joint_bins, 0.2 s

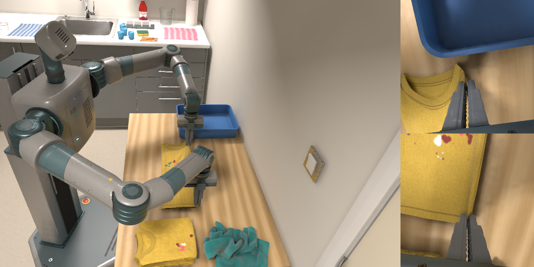R joints 85 25 -93 89 -95 85 -41, 646 -99 812, 0 0 -100, 96 28 0, 4. L joints 95 52 -109 115 -93 75 -10, 535 280 811, -1 0 -100, 96 28 -1, 5. Torso joints 631. Base. Camera 704 -914 1798, -7 79 -61, 98 16 8

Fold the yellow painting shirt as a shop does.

127 126 128 124 128 127 126 8 127 127 128 124 128 128 125 8 128 128 128 128
